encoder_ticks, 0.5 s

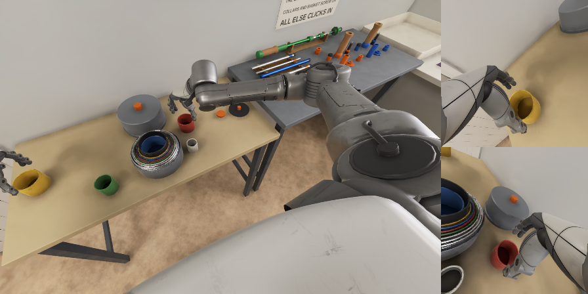R joints 52 53 -66 110 44 -54 44, 663 -154 91, 1 1 -100, 86 50 1, 81, tips 11 2 134, 25 99 135, 7 100 135, -11 43 72. L joints 53 79 -80 105 47 -33 55, 657 419 83, 0 0 -100, -99 16 0, 91, tips 10 3 134, 26 -105 135, 7 -105 135, -11 -44 71. Torso joints 740. Base. Camera 119 -33 627, 50 -27 -82, -47 -88 0
2642,2654,1301,3298,2544,1429,2552,81,11,2,134,25,99,135,7,100,135,-11,43,72,2655,2947,1142,3240,2581,1673,2672,91,10,3,134,26,-105,135,7,-105,135,-11,-44,71,740,0,0,2048

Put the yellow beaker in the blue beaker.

2615,2633,1291,3263,2514,1452,2544,82,11,2,134,25,99,135,7,99,135,-11,43,72,2623,2925,1149,3218,2543,1687,2689,78,11,-4,134,26,-97,135,7,-96,135,-11,-44,70,740,0,0,2048
